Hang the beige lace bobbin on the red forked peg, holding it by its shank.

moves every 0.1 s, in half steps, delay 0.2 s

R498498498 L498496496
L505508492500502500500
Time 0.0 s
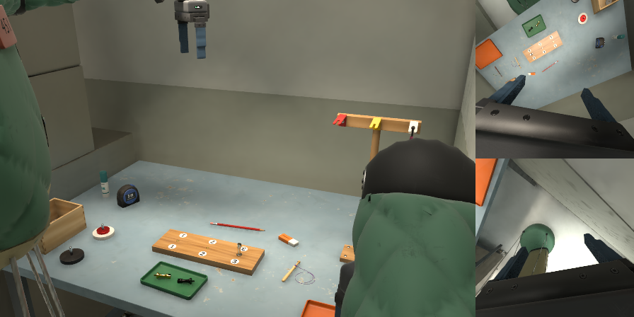C521 R534593322500600500543500410110e486570210 L473540528500600500457500590110e350501551

L513524485500504500500
L526548476500516500500
L538568466498534500500
L547586459496554502500
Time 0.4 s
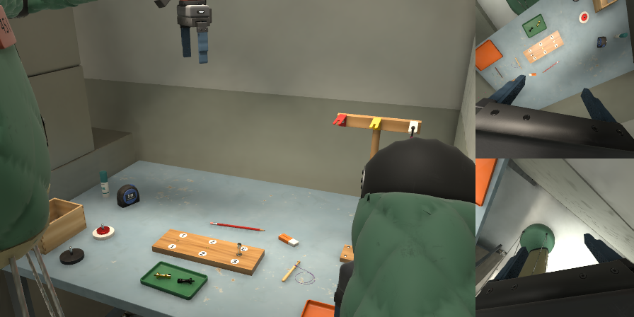C521 R534593322500600500543500410110e487570210 L477548525500600499464500593110e353505552

L551594455496566502500
L551596453496572500500
R498498496 L551596451496574500500
L551596451494574500500
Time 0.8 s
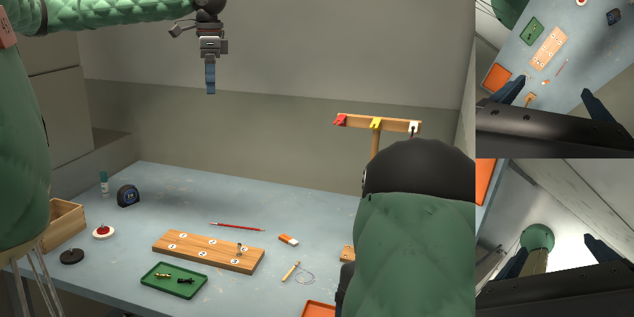C521 R534593322500600500543500410110e487570210 L487566517498600497505503600110e366519553

L551594453494572498486e573566491
L551594455494572498500
L553598453494574498473
L551596455494572496500
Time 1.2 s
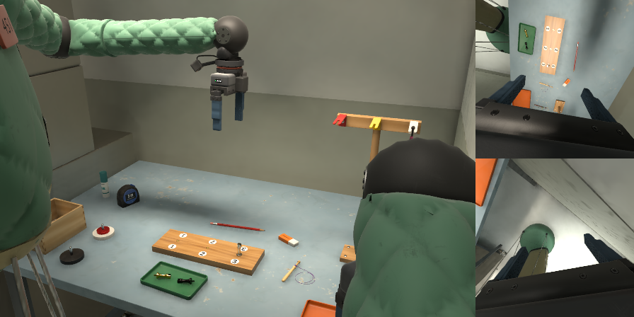C521 R534593322500600500543500410110e486570210 L498587508496600494557508582102e381533551

L551596455492574495486
L549596457492574495500
L549596457492574495486
L549596457492572493500
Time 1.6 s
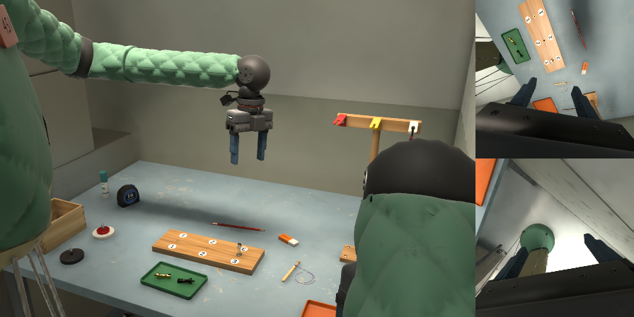C521 R534593322500600500543500410110e486570210 L510609498494599491591510540069e394546546

L549596457490570493487
L549600457490572493500e572546469
L547596461491572491486
L544594463491566491500
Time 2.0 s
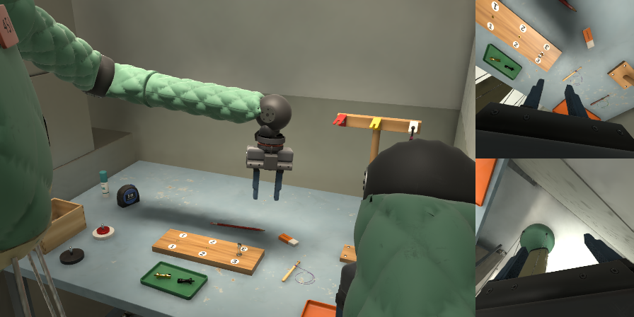C521 R534593321500600500543500410110e486570209 L521630489491599488599507487042e408557540

L540590465492556493500
L534580470494540496500
L525564478498520496500
L517550485498508498500
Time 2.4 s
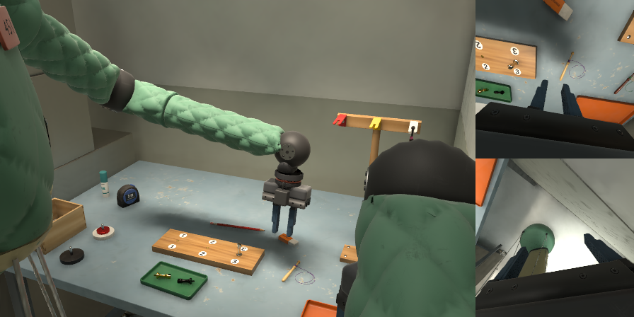C521 R534593321500600500543500410110e486570209 L530649482490598486586501448028e420565533

L511532491500502498500
L506518496
hold
L498498502
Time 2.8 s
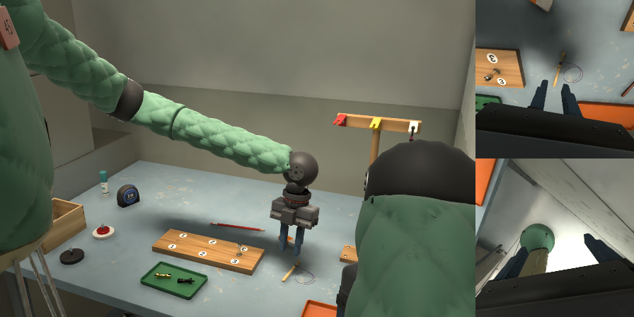C521 R534593321500600500543500410110e486570209 L533658479490599486584500445028e424569529

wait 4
L496496502
hold
L496496502
hold
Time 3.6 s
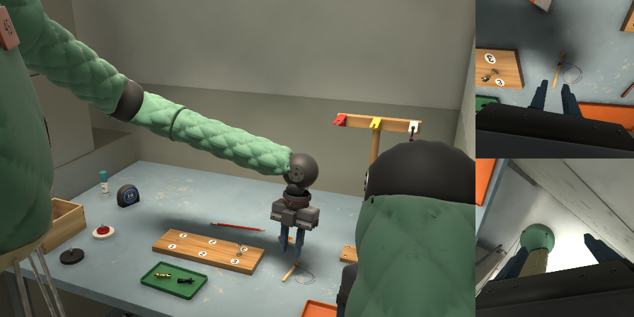C521 R534593321500600500543500410110e486570209 L533658479490599486584500445028e423569529

hold
L498516496
L501534492498500500500
L499542492
L498540496
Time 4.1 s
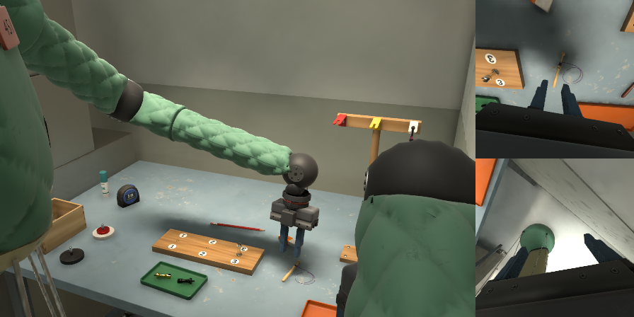C521 R534593321500600500543500410110e486570209 L533660479490599486584500445028e424571528

L498532498
L498524500
L498516502
L498512502
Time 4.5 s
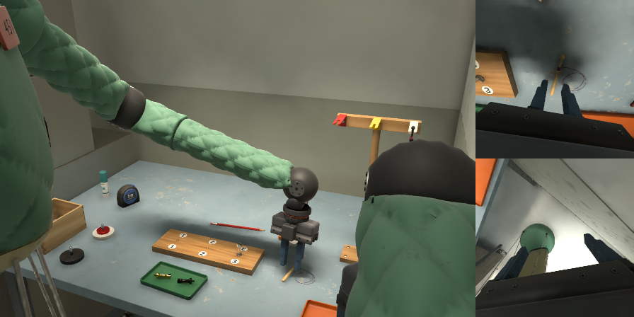C521 R534593321500600500543500410110e486570209 L533669478490598485584500445028e425574525

L498508500
L498506500
hold
hold
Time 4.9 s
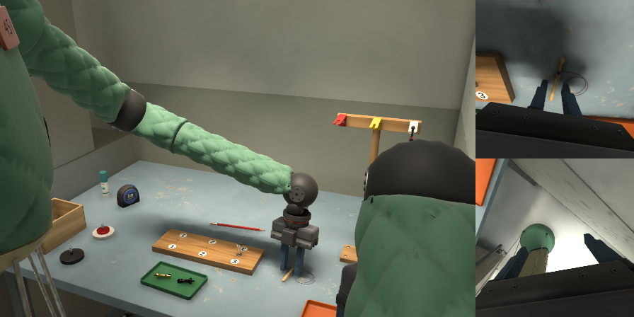C521 R534593321500600500543500410110e486570209 L533671478490598485584500445028e425575524

L496498500500500500472
hold
L498498502
hold
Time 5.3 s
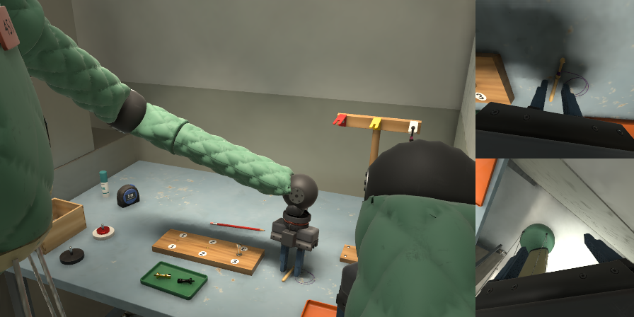C521 R534593321500600500543500410110e486570209 L533672478490598485584500445007e425575524

hold
hold
L498476500
L498454500502500498500
L500428498507502490500
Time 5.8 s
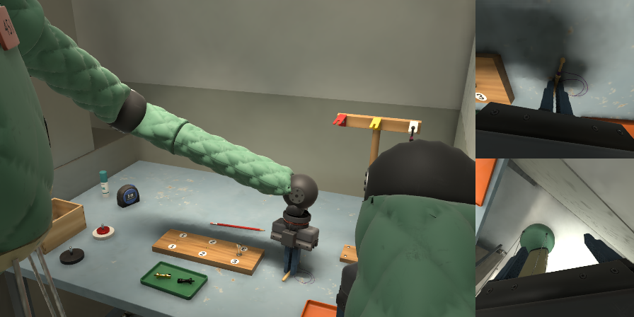C521 R534593321500600500543500410110e486570209 L533671478490598485584500445006e425574525

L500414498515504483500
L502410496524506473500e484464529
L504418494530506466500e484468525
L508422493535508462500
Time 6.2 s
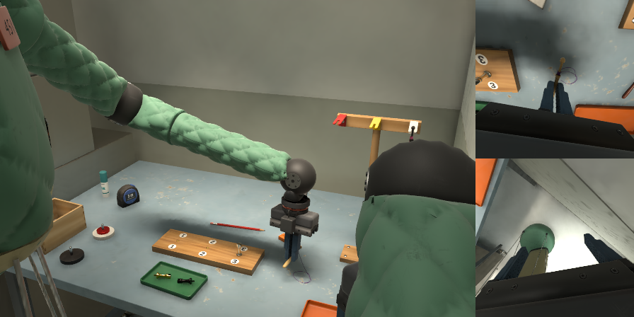C521 R534593321500600500543500410110e486570209 L534654477502600496582496443007e421568531

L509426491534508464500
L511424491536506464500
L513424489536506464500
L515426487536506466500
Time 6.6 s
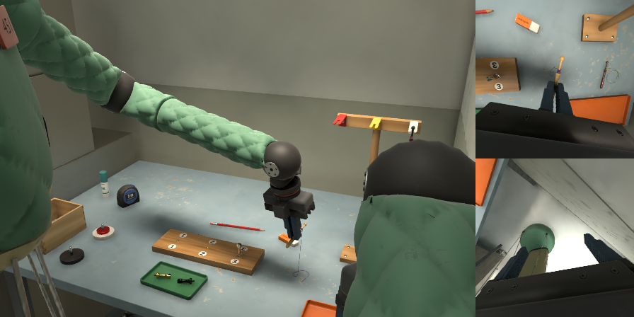C521 R534593321500600500543500410110e486570209 L536640476525595517578491438006e418563534

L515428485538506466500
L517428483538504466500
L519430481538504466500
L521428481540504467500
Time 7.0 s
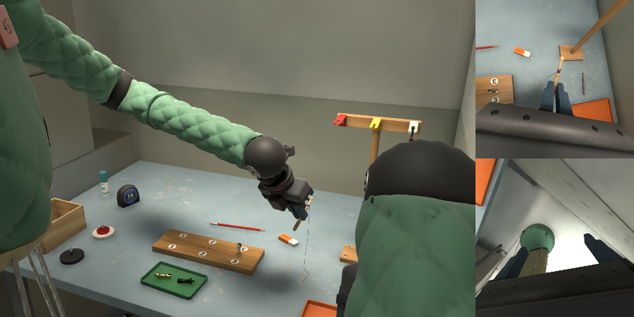C521 R534593321500600500543500410110e486570210 L539624473549578539572490432006e420563534

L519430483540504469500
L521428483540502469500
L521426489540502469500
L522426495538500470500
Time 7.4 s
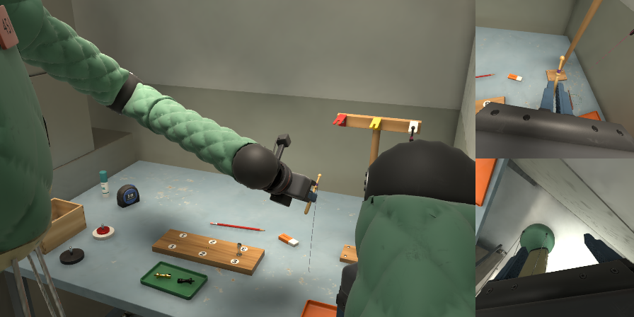C521 R534593321500600500543500410110e486570210 L544609469566550556568493427006e426565531

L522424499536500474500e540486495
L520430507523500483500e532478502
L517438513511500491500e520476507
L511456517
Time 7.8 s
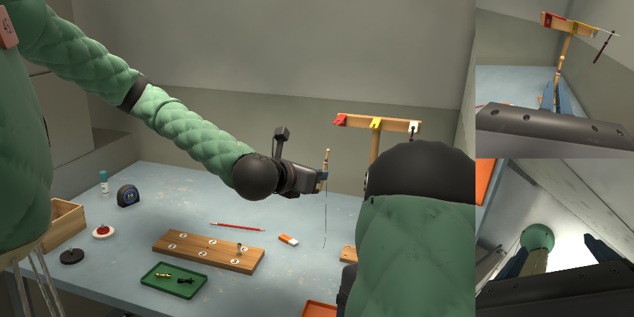C521 R534593321500600500543500410110e486570210 L549594467573521565567499425006e433562530

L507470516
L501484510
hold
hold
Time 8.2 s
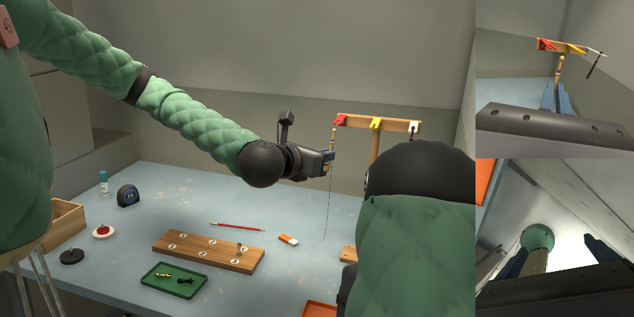C521 R534593321500600500543500410110e486570210 L552586470573517566567499426006e433559532

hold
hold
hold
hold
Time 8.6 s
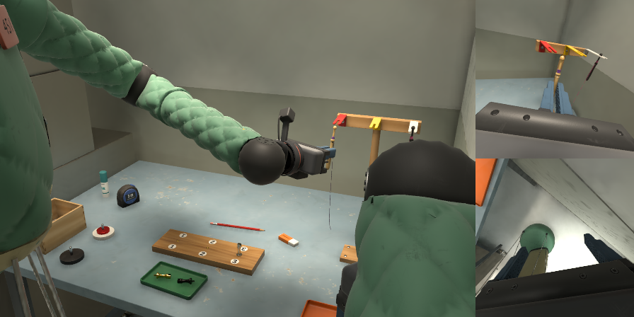C521 R534593321500600500543500410110e486570209 L552586470573517566567499426006e433559532

hold
hold
hold
hold
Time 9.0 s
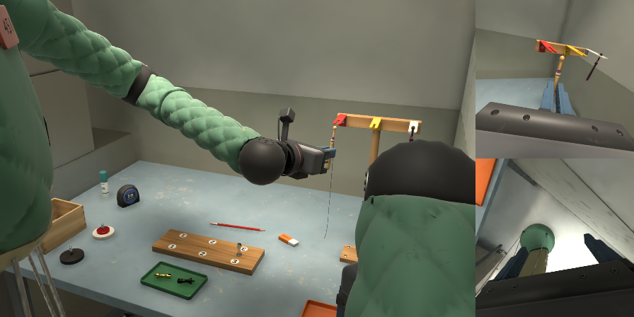C521 R534593321500600500543500410110e486570210 L552586470573518566567499426006e433559532

hold
hold
hold
hold
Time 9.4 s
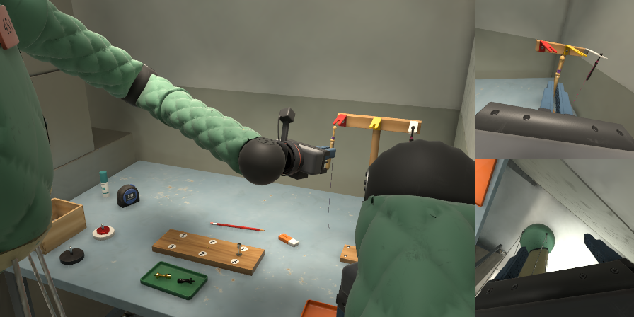C521 R534593321500600500543500410110e486570210 L552586470573518566567499426006e433559532

hold
hold
hold
hold
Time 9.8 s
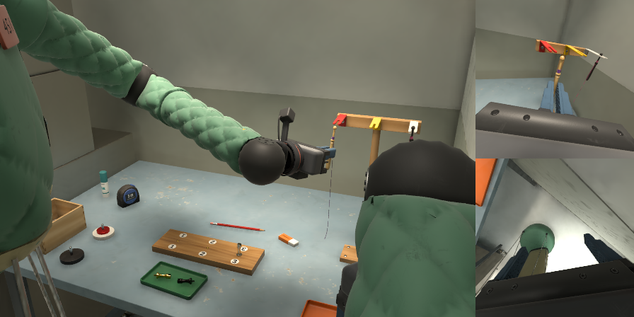C521 R534593321500600500543500410110e486570210 L552586470573518566567499426006e433559532

hold
hold
L500496504506500494500
L500496506513500489500
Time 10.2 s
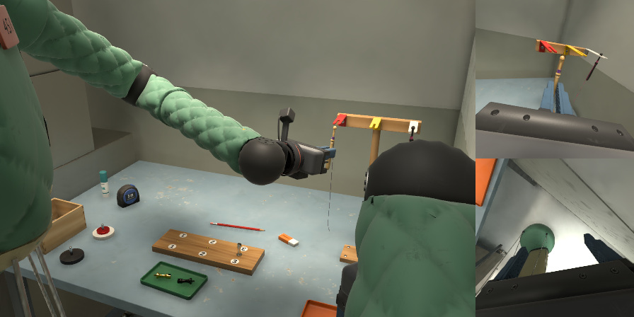C521 R534593321500600500543500410110e486570210 L552586470573518566567499426006e433559532

L501494508515500485500
L501494508515500483500
L499494508513500487500
L498496506509500491500
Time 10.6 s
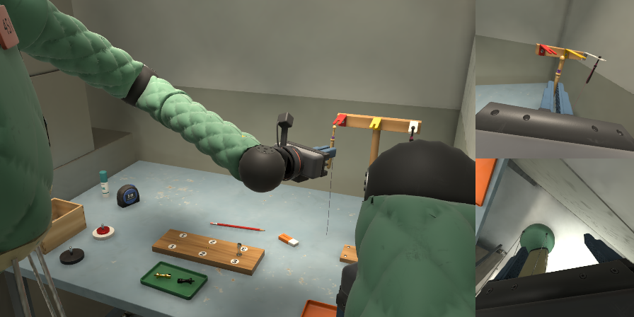C521 R534593321500600500543500410110e486570210 L553585472574506567567500426006e434560531

hold
hold
L498496500
hold
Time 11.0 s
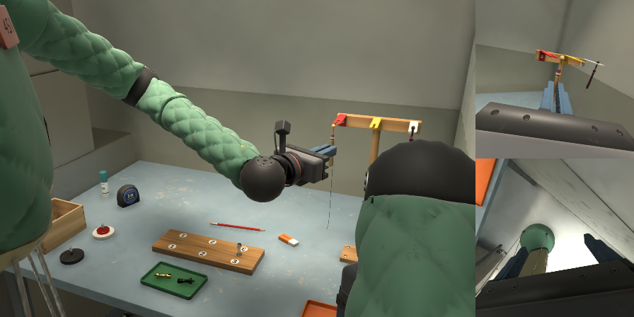C521 R534593321500600500543500410110e486570210 L553585473574498567567500426006e434560531

hold
hold
hold
hold
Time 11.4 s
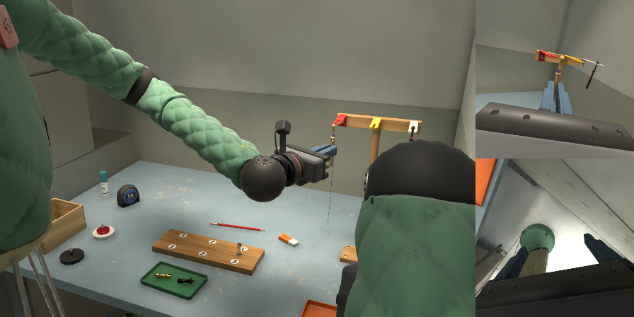C521 R534593321500600500543500410110e486570210 L553585472574498567567500426006e434560531

hold
hold
hold
hold
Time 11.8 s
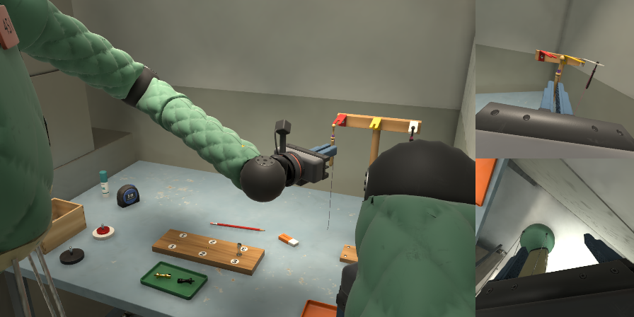C521 R534593321500600500543500410110e486570210 L553585472574498567567500426006e434560531

hold
hold
hold
L501498512
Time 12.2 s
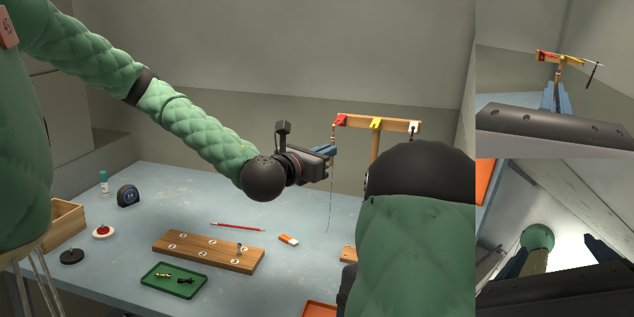C521 R534593321500600500543500410110e486570210 L553585472574498567567500426006e434560531

L506498524500500498500
L508496529
L506496524
L505496520
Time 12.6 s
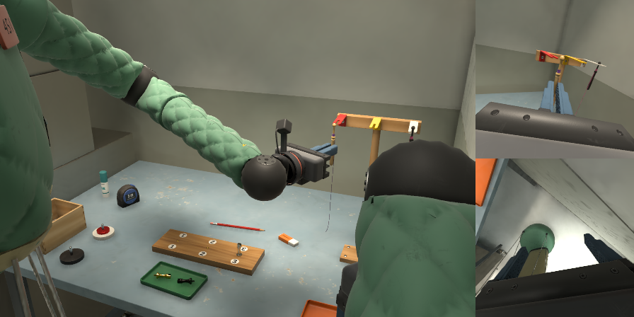C521 R534593321500600500543500410110e486570210 L554585475574498567567500426006e433559532

L505496516
L505496516
L505498516e506490504
L505498516
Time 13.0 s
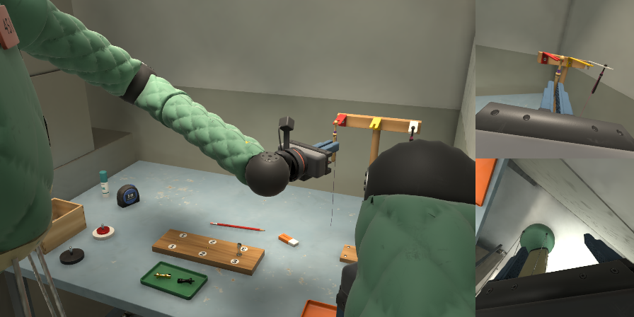C521 R534593321500600500543500410110e486570209 L556585479574498567567500426006e432558533

L505498516
L503500516
L501500514
L499500510
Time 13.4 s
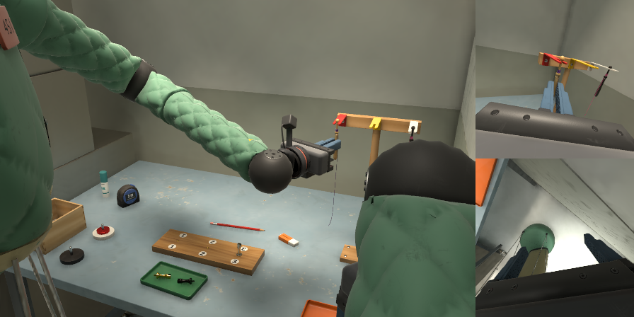C521 R534593321500600500543500410110e486570210 L558585483574498567567500426006e432556534

L500502506
hold
hold
hold
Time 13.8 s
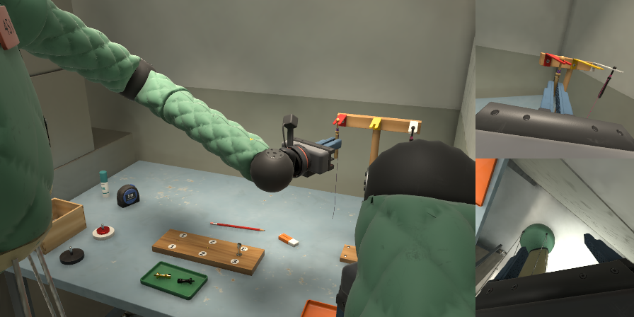C521 R534593321500600500543500410110e486570209 L559585485574497567567500426006e431556534

hold
hold
hold
L496502502498500502525
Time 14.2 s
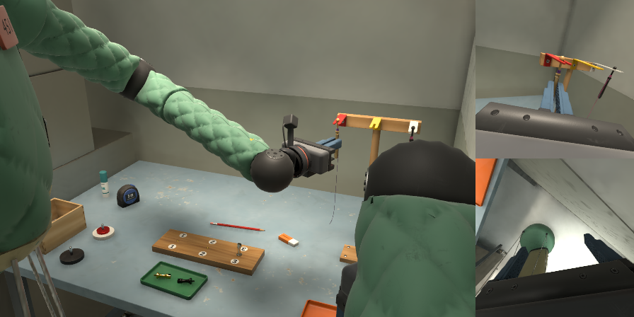C521 R534593321500600500543500410110e486570210 L559585485574497567567500426006e431556534

hold
hold
hold
L494496498
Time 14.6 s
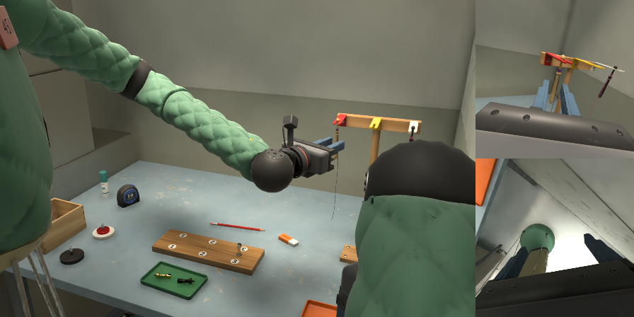C521 R535593321500600500543500410110e486570210 L559586485574498567567500426031e431556534

L485496489
L469498476
L452498461
L441496452e496514494
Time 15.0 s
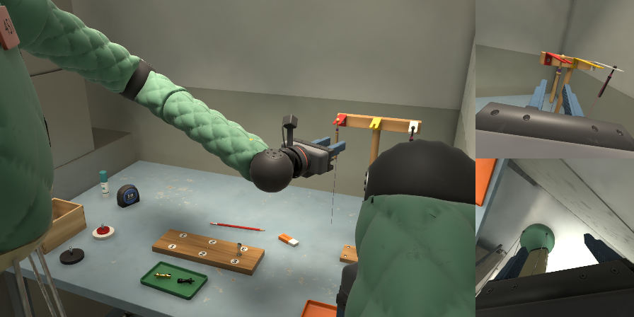C521 R534593321500600500543500410110e486570209 L556586482574498567567500426031e430557534

L441496452e499514492
L447498456e499516490
L460498467
L473498478
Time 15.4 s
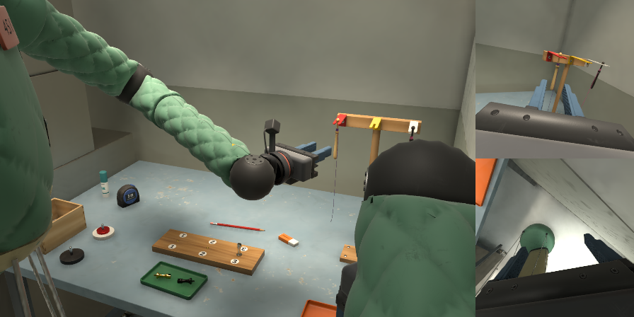C521 R534593321500600500543500410110e486570209 L544585472574499567567500426031e429560533

L485498489
hold
hold
hold
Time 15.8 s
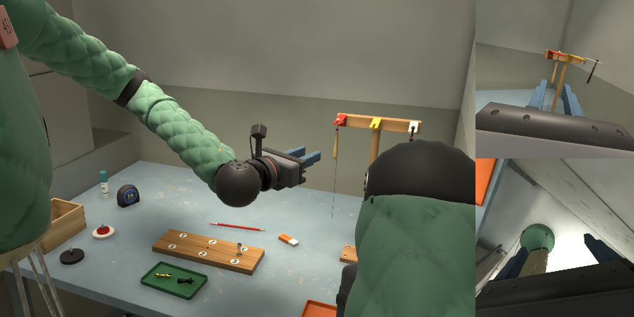C521 R534593321500600500543500410110e486570210 L541585469574498567567500426031e428561532

hold
hold
hold
hold
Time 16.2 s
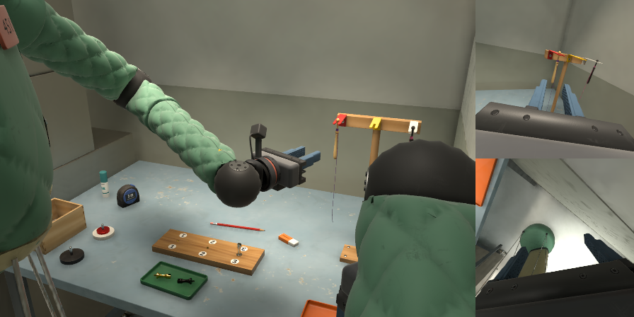C521 R534593321500600500543500410110e486570210 L541585469574498567567500426031e428561532

hold
hold
hold
hold
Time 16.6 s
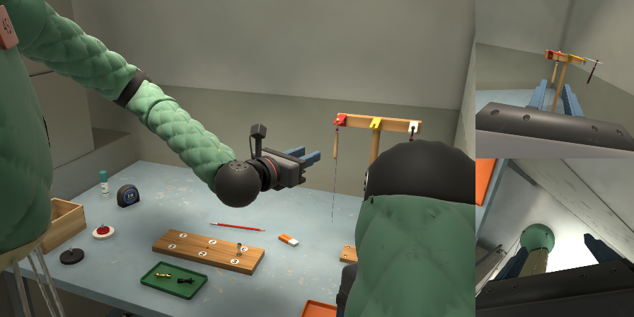C521 R534593321500600500543500410110e486570210 L541585469574498567567500426031e428561532

hold
hold
hold
hold
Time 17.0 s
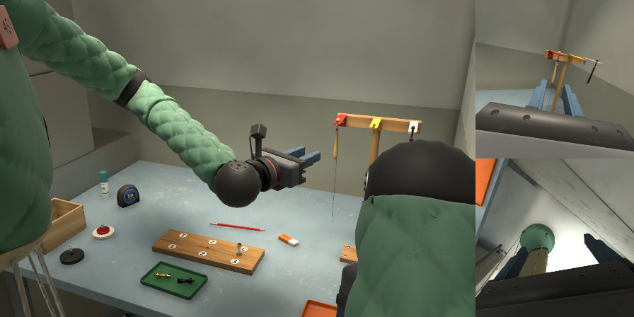C521 R534593321500600500543500410110e486570210 L541585469574498567567500426031e428561532

done
